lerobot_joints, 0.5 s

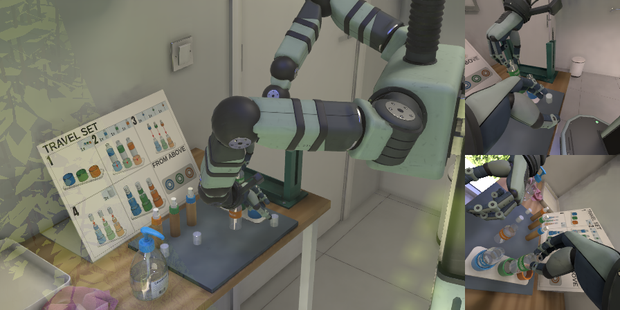R joints 114 20 47 117 19 22 -55, 463 -4 137, 9 1 -100, 64 76 7, 12, tips 13 26 104, 20 51 106, 5 50 105, -9 36 47. L joints 110 37 22 108 -12 -33 -60, 349 104 104, -61 -31 -73, -48 87 3, 45, tips 13 -11 104, 20 -67 105, 6 -68 105, -8 -34 55. Torso joints 797. Base. Camera -63 1332 953, 33 -81 -48, -93 -37 0
{"right_j1.pos": 114.3, "right_j2.pos": 20.2, "right_j3.pos": 46.7, "right_j4.pos": 116.5, "right_j5.pos": 19.5, "right_j6.pos": 22.0, "right_j7.pos": -55.4, "right_grip.pos": 15, "right_thumb_x.pos": 12.6, "right_thumb_y.pos": 25.8, "right_thumb_z.pos": 104.2, "right_index_x.pos": 20.1, "right_index_y.pos": 50.8, "right_index_z.pos": 105.7, "right_middle_x.pos": 5.4, "right_middle_y.pos": 49.8, "right_middle_z.pos": 104.6, "right_ring_x.pos": -8.7, "right_ring_y.pos": 35.9, "right_ring_z.pos": 47.0, "left_j1.pos": 109.7, "left_j2.pos": 37.3, "left_j3.pos": 22.0, "left_j4.pos": 108.5, "left_j5.pos": -11.5, "left_j6.pos": -33.0, "left_j7.pos": -60.2, "left_grip.pos": 55, "left_thumb_x.pos": 13.1, "left_thumb_y.pos": -10.5, "left_thumb_z.pos": 104.4, "left_index_x.pos": 20.3, "left_index_y.pos": -67.4, "left_index_z.pos": 105.3, "left_middle_x.pos": 5.6, "left_middle_y.pos": -68.0, "left_middle_z.pos": 104.9, "left_ring_x.pos": -8.1, "left_ring_y.pos": -33.8, "left_ring_z.pos": 55.2, "t1.pos": 797.2, "forward.pos": 0.0, "left.pos": 0.0, "turn_left.pos": 0.0}

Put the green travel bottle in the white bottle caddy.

{"right_j1.pos": 112.5, "right_j2.pos": 20.0, "right_j3.pos": 45.8, "right_j4.pos": 116.1, "right_j5.pos": 18.1, "right_j6.pos": 23.2, "right_j7.pos": -56.7, "right_grip.pos": 0, "right_thumb_x.pos": 13.7, "right_thumb_y.pos": 32.9, "right_thumb_z.pos": 102.2, "right_index_x.pos": 19.1, "right_index_y.pos": 45.7, "right_index_z.pos": 104.3, "right_middle_x.pos": 5.3, "right_middle_y.pos": 47.6, "right_middle_z.pos": 103.5, "right_ring_x.pos": -8.7, "right_ring_y.pos": 35.9, "right_ring_z.pos": 46.9, "left_j1.pos": 109.7, "left_j2.pos": 37.3, "left_j3.pos": 22.0, "left_j4.pos": 108.4, "left_j5.pos": -11.6, "left_j6.pos": -33.0, "left_j7.pos": -60.1, "left_grip.pos": 56, "left_thumb_x.pos": 13.2, "left_thumb_y.pos": -11.2, "left_thumb_z.pos": 104.4, "left_index_x.pos": 20.3, "left_index_y.pos": -67.6, "left_index_z.pos": 105.3, "left_middle_x.pos": 5.6, "left_middle_y.pos": -68.1, "left_middle_z.pos": 104.9, "left_ring_x.pos": -8.2, "left_ring_y.pos": -33.8, "left_ring_z.pos": 54.7, "t1.pos": 797.2, "forward.pos": 0.0, "left.pos": 0.0, "turn_left.pos": 0.0}
